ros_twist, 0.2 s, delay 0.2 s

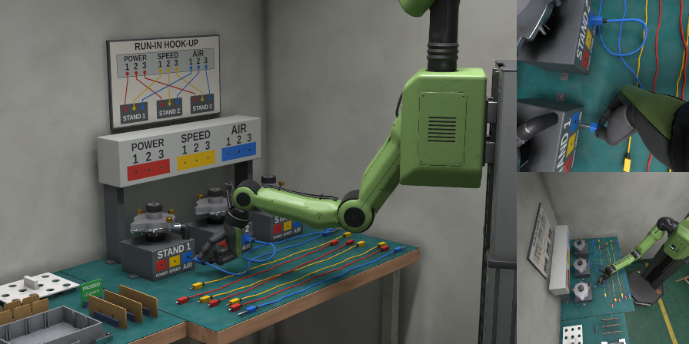R 650 -215 47, 78 29 -55, -36 -52 -78, 0, tips 15 36 124, 16 58 125, 7 45 63, -11 44 55. Base. Camera 43 1784 733, 22 -95 -21, -98 -22 -1

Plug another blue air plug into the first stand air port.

twist: {linear: {x: 0.020, y: -0.012, z: -0.001}, angular: {x: 0.00, y: 0.00, z: 0.00}}
gripper: {position: 0.000}
thumb: {thumb_x: 0.000, thumb_y: 0.000, thumb_z: 0.000}
index: {index_x: 0.000, index_y: 0.000, index_z: 0.000}
middle: {middle_x: 0.000, middle_y: 0.000, middle_z: 0.000}
ring: {ring_x: 0.000, ring_y: 0.000, ring_z: 0.000}
cmd_vel: {linear: {x: 0.000, y: 0.000}, angular: {z: 0.00}}
